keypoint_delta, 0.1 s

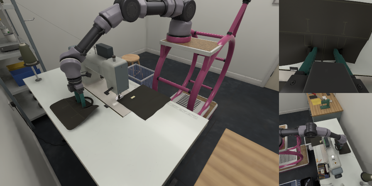R -341 513 608, -3 100 -4, -73 0 69, 54. Camera 1287, 0 59 81, 100 1 0

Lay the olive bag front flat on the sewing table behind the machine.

R500500500520500482482501518
